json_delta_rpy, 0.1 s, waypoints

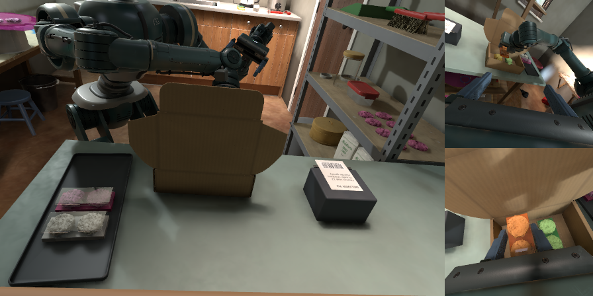R 590 -92 112, 49 -50 -71, -71 -70 1, 49. L 399 187 211, 29 -91 -29, -86 -38 33, 110. Base. Camera 938 -528 463, -52 65 -55, 73 67 11

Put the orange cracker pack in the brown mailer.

{"right": {"position": {"x": 2.7, "y": -3.5, "z": -19.1}, "rotation": {"roll": 0.2, "pitch": 0.2, "yaw": 0.5}}, "left": {"position": {"x": 0.0, "y": 0.0, "z": -0.1}}, "base": {"forward": 0.4, "left": 0.1, "turn_left": 0.0}}
